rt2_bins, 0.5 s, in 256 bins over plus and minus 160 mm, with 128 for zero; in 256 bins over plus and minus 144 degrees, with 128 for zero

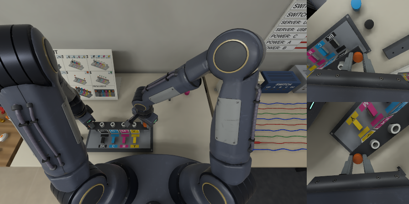R 328 37 900, 0 0 -100, 61 79 0, 25. L 328 313 899, -1 0 -100, 63 78 0, 25. Base. Head 0 57. Camera 42 0 1545, 54 0 -84, 0 -100 0

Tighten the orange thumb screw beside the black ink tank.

0 128 128 128 128 128 75 215 128 128 128 128 127 75 216 128 128 128 128 128
